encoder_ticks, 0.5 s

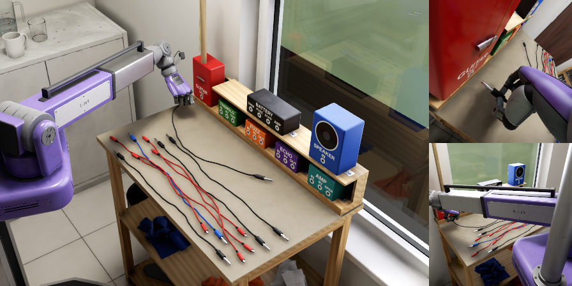R joints -46 82 222 -33 -93 116, 600 423 883, 5 8 -100, 39 -92 -5, 0, tips 18 37 105, 19 58 104, 7 33 70, -8 29 64, -17 31 57. Torso joints 683. Base. Camera 209 -1316 2053, 22 76 -61, 96 -28 0
1523,2985,222,1676,992,3368,0,18,37,105,19,58,104,7,33,70,-8,29,64,-17,31,57,683,0,0,2048

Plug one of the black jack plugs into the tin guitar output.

1533,2987,240,1675,1010,3351,0,22,61,82,24,36,87,7,33,70,-8,29,63,-17,31,58,683,0,0,2048
